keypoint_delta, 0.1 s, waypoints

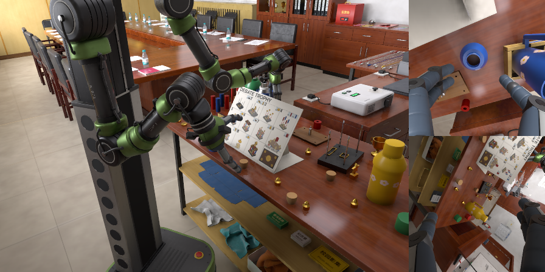R 68 418 754, 56 60 57, 3 -70 71, 126, tips 0 -75 146, 12 74 147, -12 74 147. L 335 587 1526, -1 100 -1, -13 1 99, 73, tips 0 46 145, 12 -44 147, -12 -44 146. Base. Camera 776, -2 46 89, 100 5 0

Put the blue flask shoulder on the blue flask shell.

R501500500 L512580493479499501528500504t500500500i500499500m500499500 B500500500
